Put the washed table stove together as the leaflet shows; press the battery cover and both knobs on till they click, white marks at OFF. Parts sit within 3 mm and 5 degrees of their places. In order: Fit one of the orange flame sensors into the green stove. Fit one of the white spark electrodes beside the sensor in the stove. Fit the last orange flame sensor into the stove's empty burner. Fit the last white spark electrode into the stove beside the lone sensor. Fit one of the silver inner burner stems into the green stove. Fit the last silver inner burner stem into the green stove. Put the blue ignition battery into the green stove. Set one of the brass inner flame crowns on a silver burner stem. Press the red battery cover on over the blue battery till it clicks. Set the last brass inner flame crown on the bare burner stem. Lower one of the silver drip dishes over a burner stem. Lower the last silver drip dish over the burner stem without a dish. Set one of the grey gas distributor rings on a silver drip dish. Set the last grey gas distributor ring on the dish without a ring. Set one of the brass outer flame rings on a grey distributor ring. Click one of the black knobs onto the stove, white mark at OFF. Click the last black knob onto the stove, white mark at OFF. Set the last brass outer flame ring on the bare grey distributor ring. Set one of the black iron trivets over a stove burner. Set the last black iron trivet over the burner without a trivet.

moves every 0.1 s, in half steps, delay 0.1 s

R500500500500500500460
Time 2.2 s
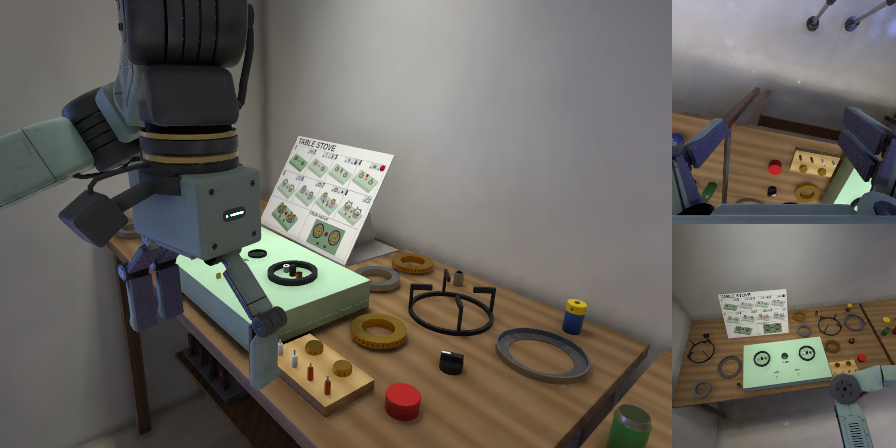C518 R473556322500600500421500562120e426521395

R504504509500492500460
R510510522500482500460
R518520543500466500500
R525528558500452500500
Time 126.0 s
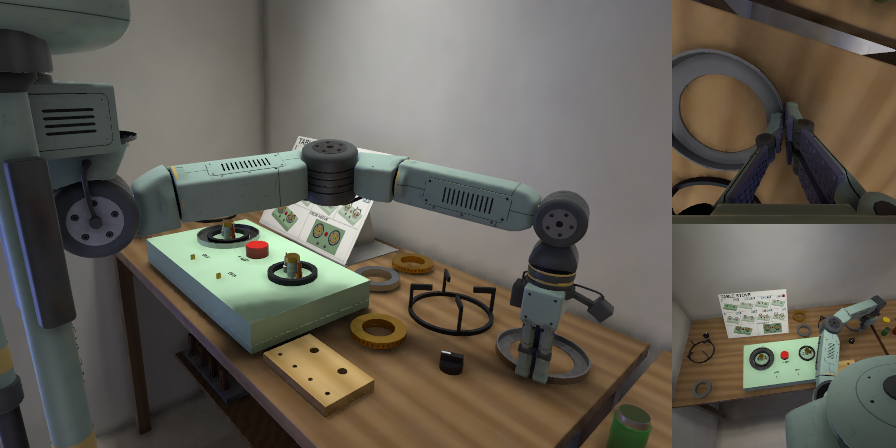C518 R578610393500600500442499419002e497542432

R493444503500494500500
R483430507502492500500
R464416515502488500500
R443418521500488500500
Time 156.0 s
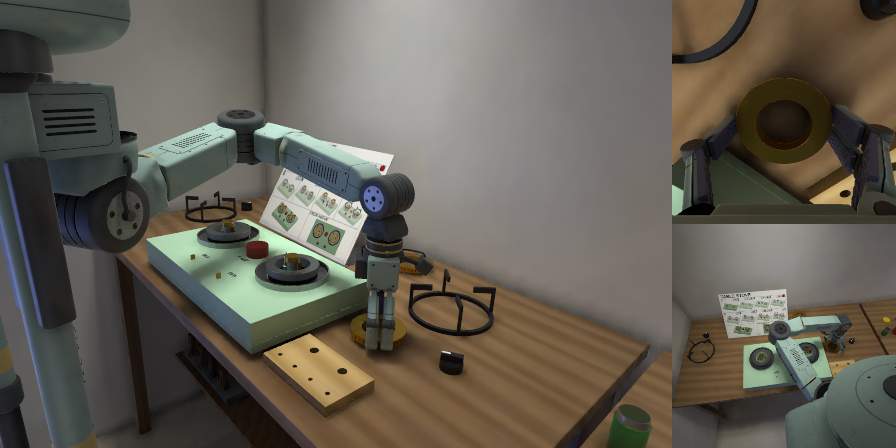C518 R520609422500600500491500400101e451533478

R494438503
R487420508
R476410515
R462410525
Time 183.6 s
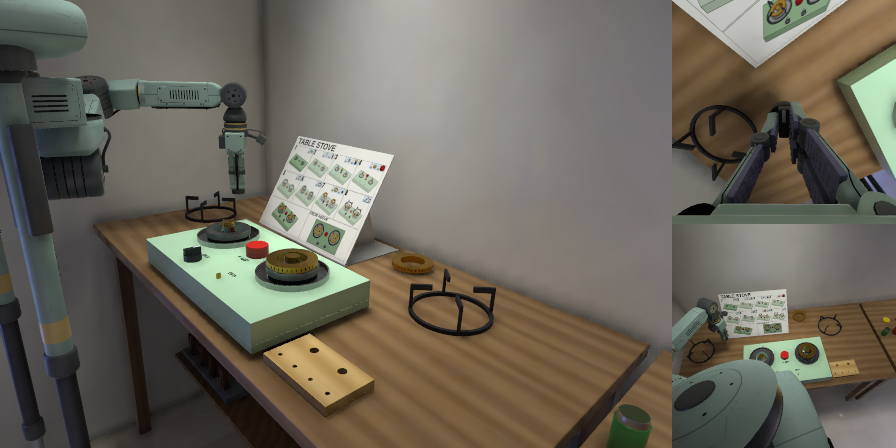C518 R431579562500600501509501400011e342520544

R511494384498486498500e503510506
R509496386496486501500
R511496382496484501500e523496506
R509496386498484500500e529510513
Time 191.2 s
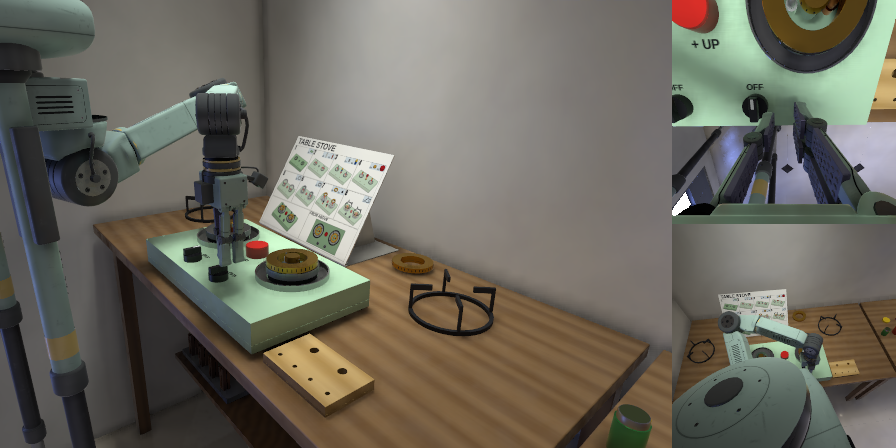C518 R452581435500600500563500422022e429520522

B492460500
B493464500
B493467500
B494472500
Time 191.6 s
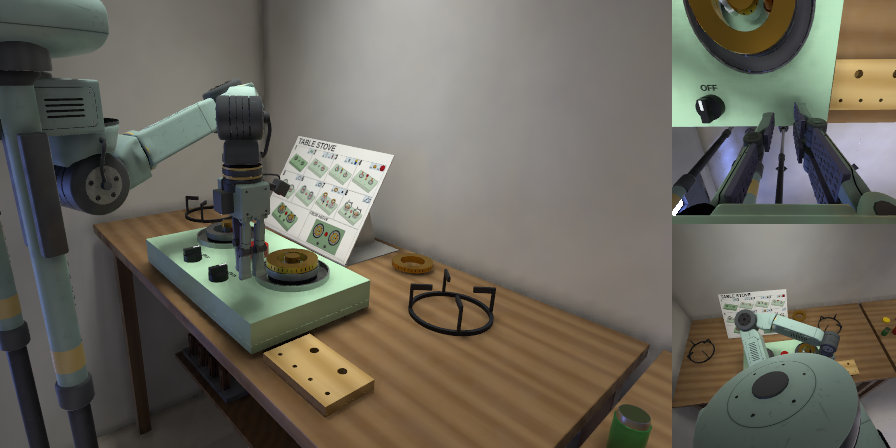C518 R464581420500600500563500422022e442520507

B496479500
B498488500
hold
hold
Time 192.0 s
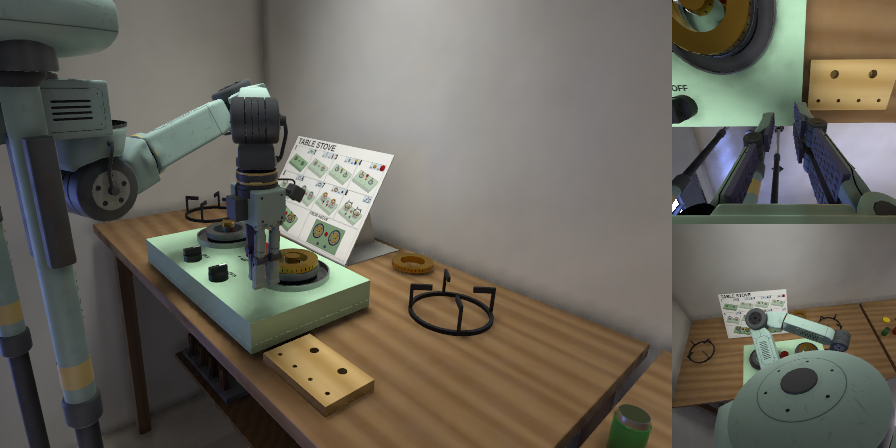C518 R469581414500600500563500422022e446520502

R500498502500500500540 B500500500
R508490509500502500540
R518484519500506500540
R533484535500510500540
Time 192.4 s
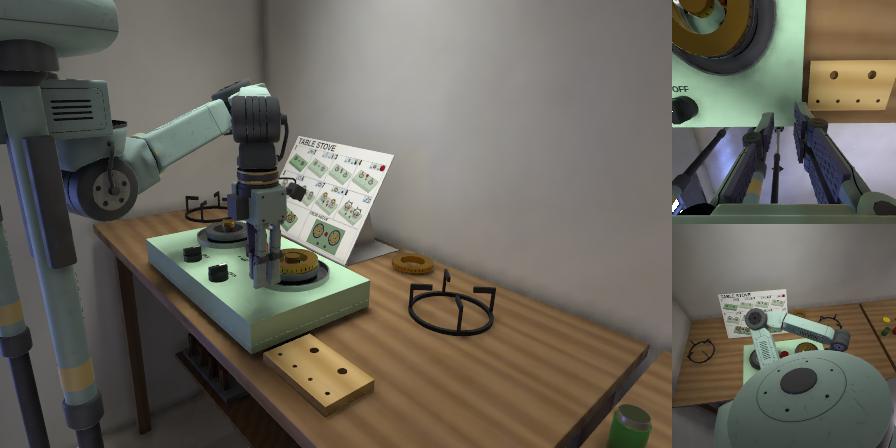C518 R470581415500600500562500422026e446520502

R548490550500512500540
R561496564500514500540
R568500573500516500540e478534526
R572504578502518500540e482536524
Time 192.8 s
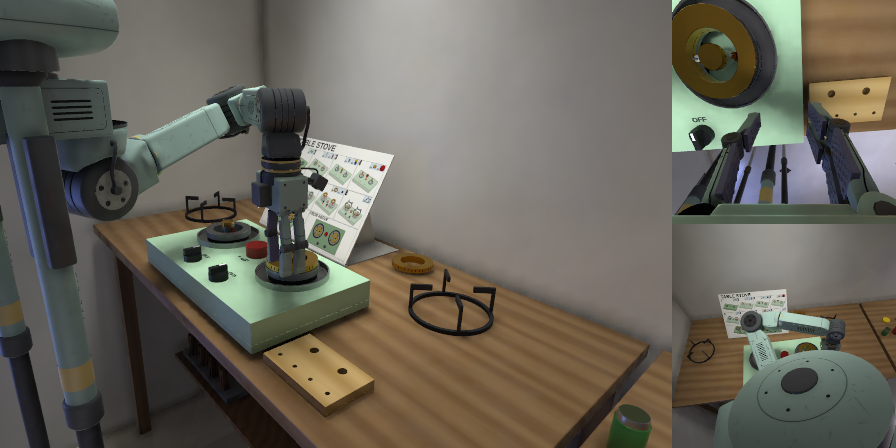C518 R479578425500600500556500417059e441524507

R572508578502518500540
R574508578502520498540
R573508576502518498532
R573508576502518498500
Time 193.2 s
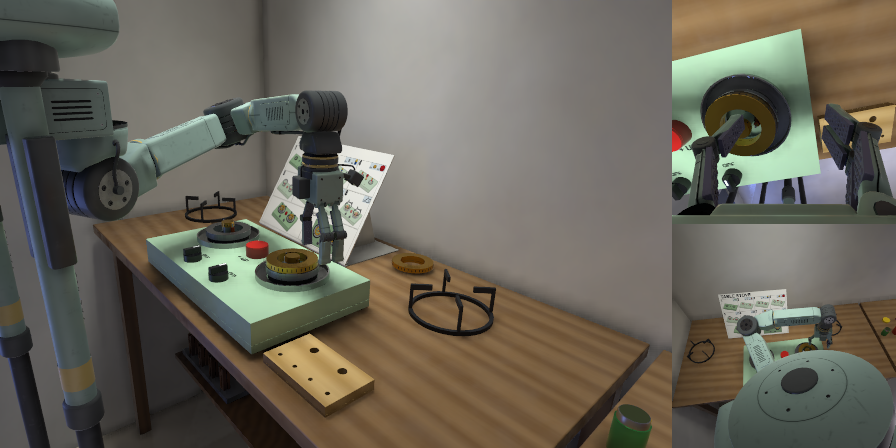C518 R494579441499600500544500410094e438531511

R574508578502518500500
R574508580502518500500
R574508578502518498500
R573508576500520498500e519516492
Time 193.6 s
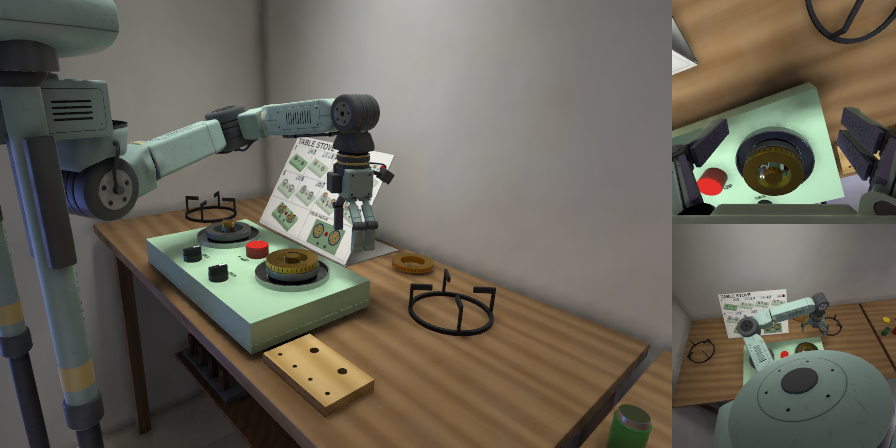C518 R511581459499600500530500405118e439535511

R575506577502520498500e522516490
R573508576502518498500
R573508574502518498500
R575510577502518498500
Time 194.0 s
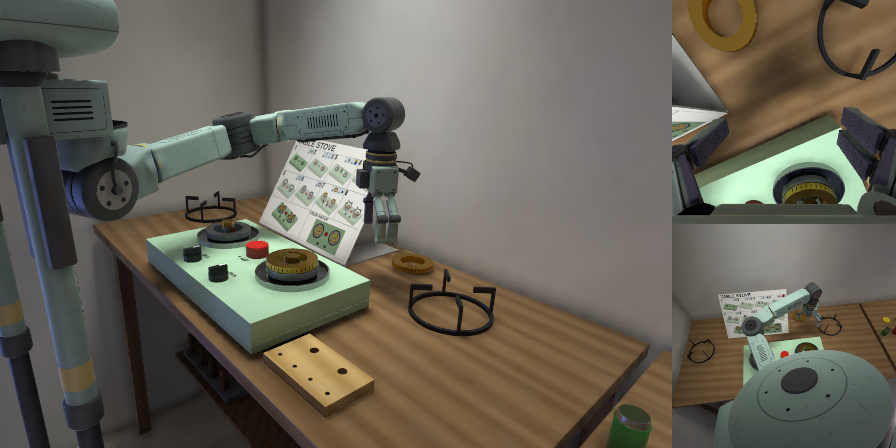C518 R526583476499600499517499401118e445537508

R575516576502518498500
R571526574502518498500
R568538569502518498500
R558556558504518497500
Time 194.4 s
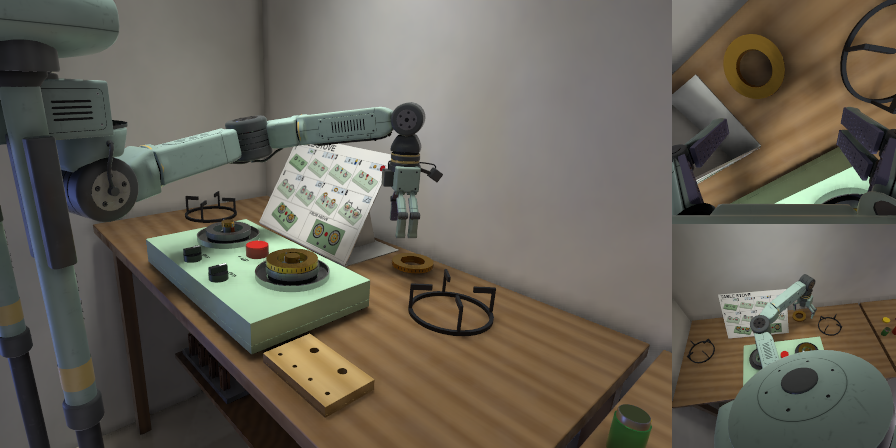C518 R540586490499600499505499400118e452539503

R547568544504516497500
R529566527502514498500
R516556511502510498500
R507536503502508498500
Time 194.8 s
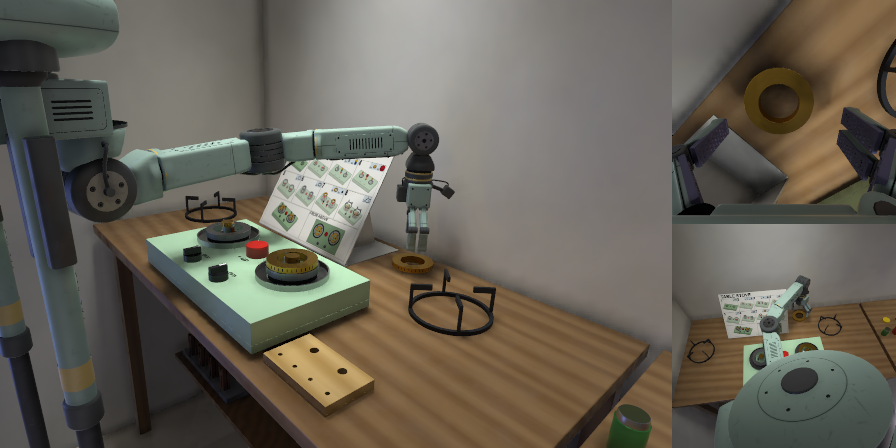C518 R549600500499600499493499400118e460546497

R504518499
R502506500
hold
hold
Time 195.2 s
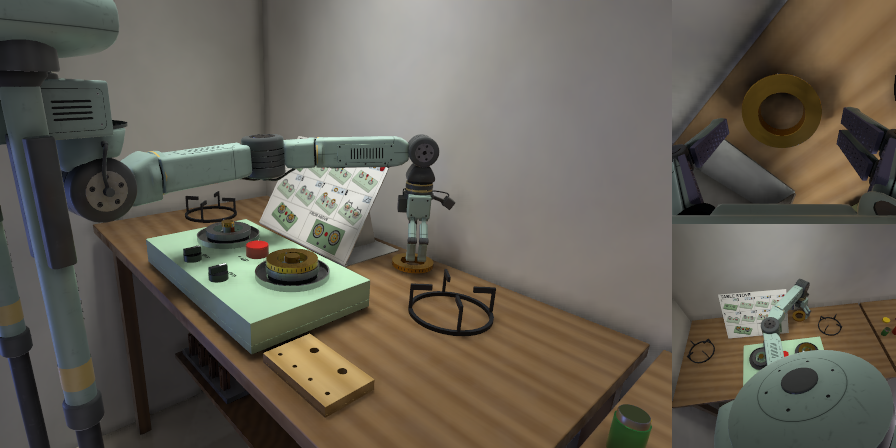C518 R550604500500600500490500400118e460547497

hold
R500510502
R499520504
R499520504
R500512502
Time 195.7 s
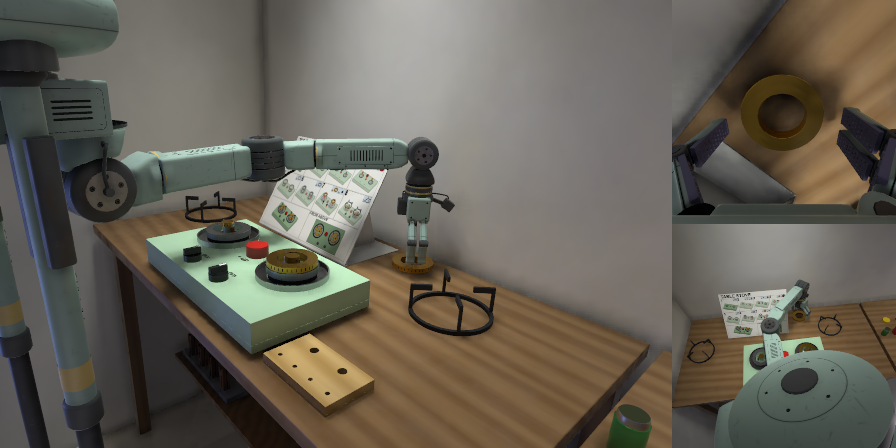C518 R550607501500600500490500400118e459549497

R500512500
R500520500
R500518502
R500512502
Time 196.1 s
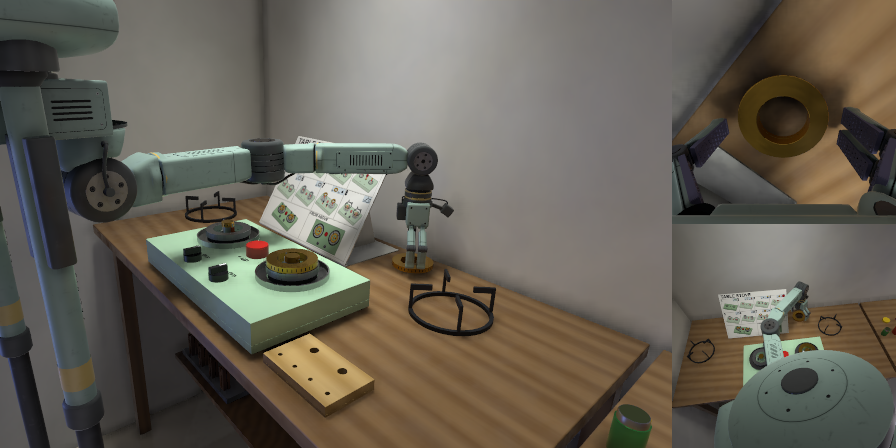C518 R550610501500600500490500400118e459550497

hold
hold
hold
R500500500500500500460
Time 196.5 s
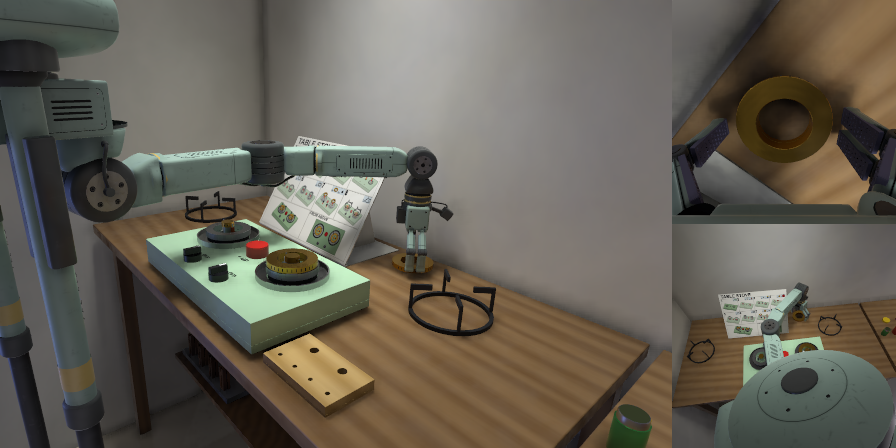C518 R550611501500600500490500400118e459551497

R500500498500500500460
R500500498500500500460
R500500500500500500460
R500500502500500500460
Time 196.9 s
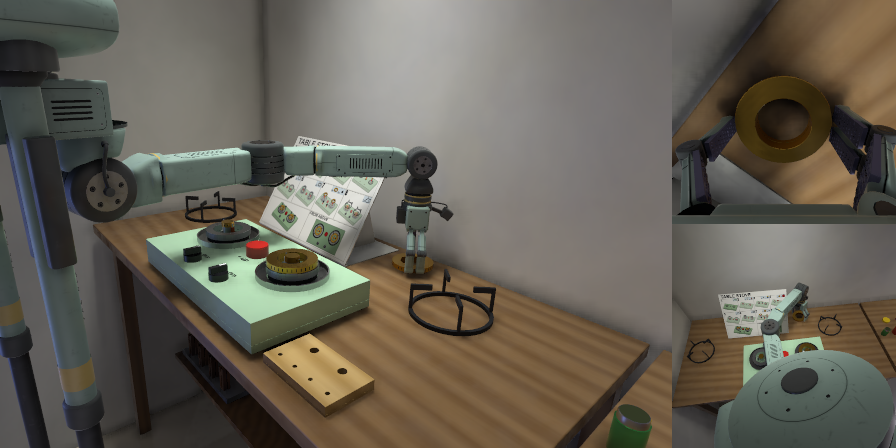C518 R550611501500600500490500400101e459551498

R500500500500500500490
R500500500500500500490
R500500500500500500490
R500492500
R500476500
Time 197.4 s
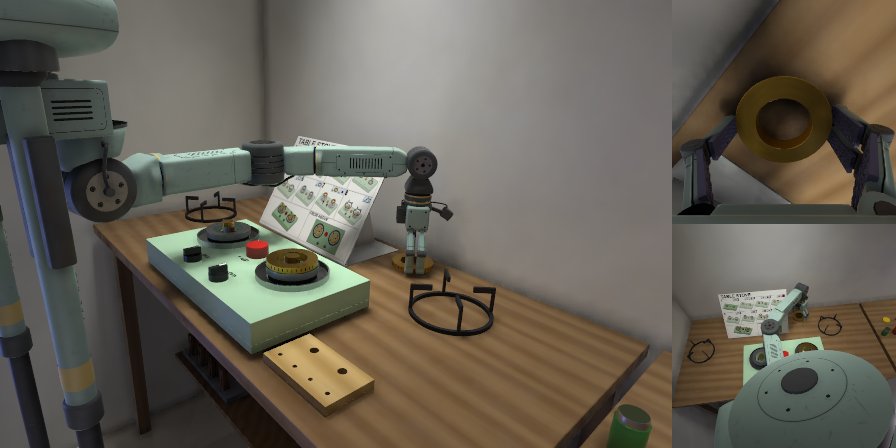C518 R550611501500600500490500400101e459550497

R493454495
R482436491
R464428482
R442430470
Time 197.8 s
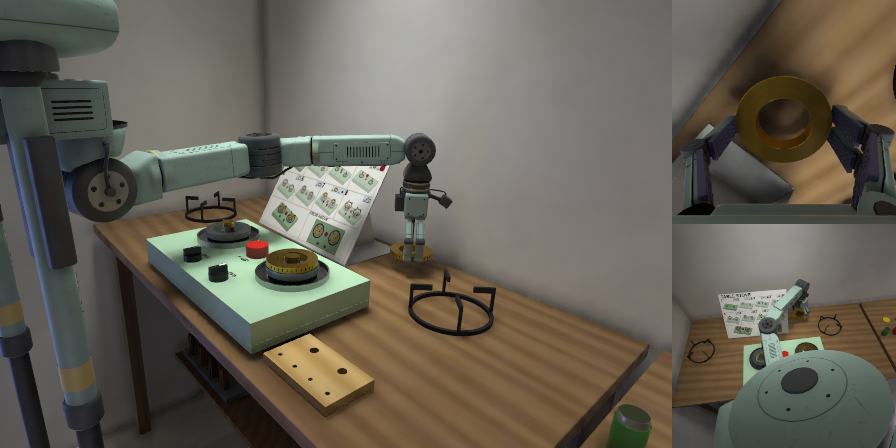C518 R547601500500600500490500400101e458547499

R422442462
R408456456e426488552
R402470455
R399478458
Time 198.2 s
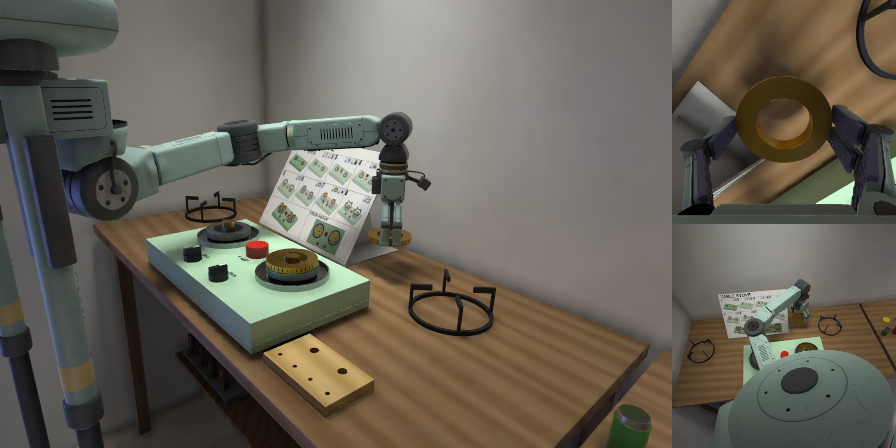C518 R531590491501600501490501400101e444541509

R398482468
R394482475
R392482488
R390482498e405478526
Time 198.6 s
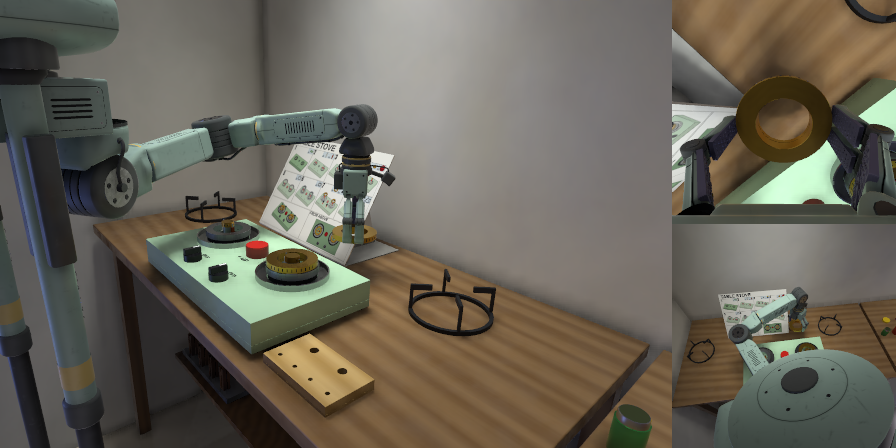C518 R506586485501600501490501400101e423540519

R392484508e398466519
R393486516e393478516
R394486522
R393488528
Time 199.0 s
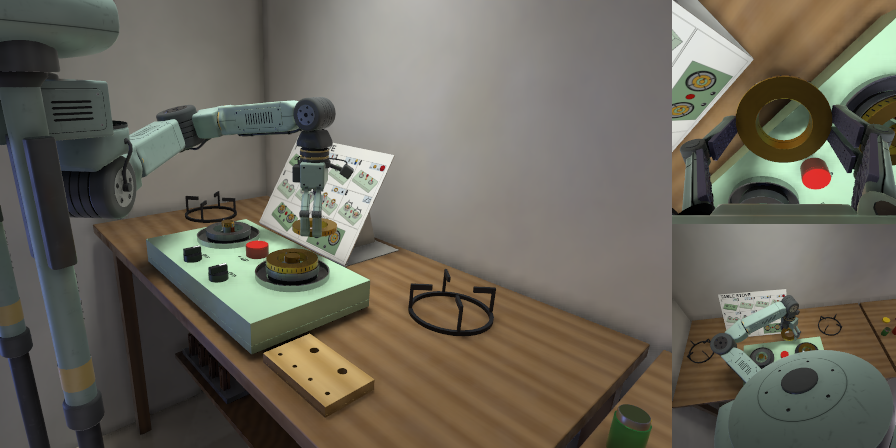C518 R483583488501600500490501400101e401535523

R394488530
R396488532e377476484
R392488532e371476475
R394488532e378494470
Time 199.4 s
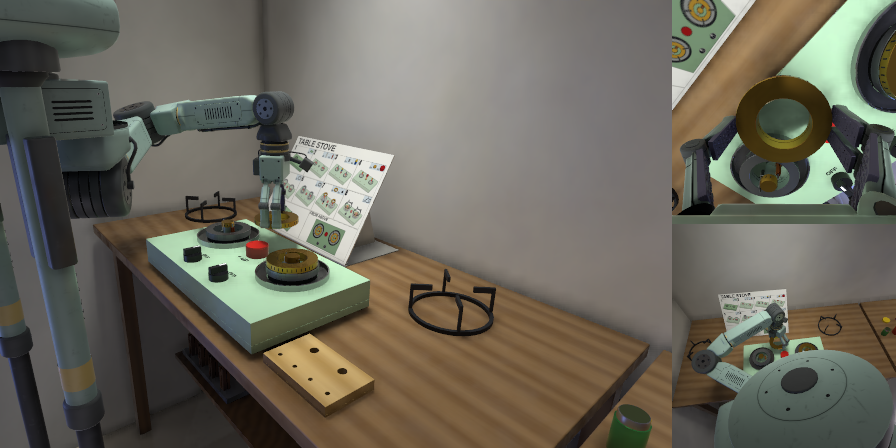C518 R461581494500600500490500400101e376533520

R396490532e382508465
R402492529e387488452
R413496524e399482448
R429500521
